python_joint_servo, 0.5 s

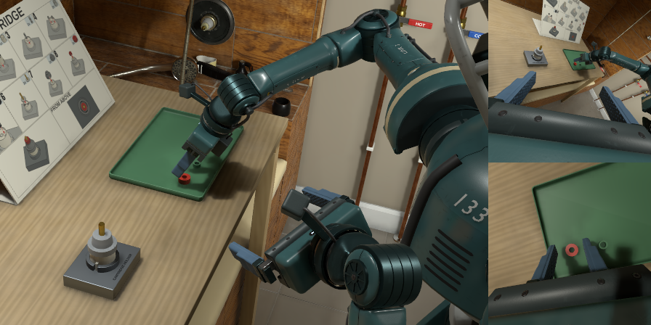R joints 31 89 -47 113 -123 58 60, 431 -477 47, 43 -20 -88, -42 -91 0, 44. L joints 42 20 -20 144 -113 88 36, 340 11 303, 36 -85 -39, -79 -50 35, 110. Torso joints 368. Base. Camera 495 687 870, -13 -81 -57, -99 9 9
right.servo_j([0.532, 1.551, -0.829, 1.972, -2.140, 1.018, 1.045])
right.gripper.move(0.044)
left.servo_j([0.741, 0.350, -0.353, 2.509, -1.979, 1.540, 0.622])
left.gripper.move(0.110)
torso.move(0.368)
base.move(0.000, 0.000, 0.000)

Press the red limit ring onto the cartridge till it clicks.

right.servo_j([0.510, 1.532, -0.848, 1.957, -2.178, 0.991, 1.065])
right.gripper.move(0.033)
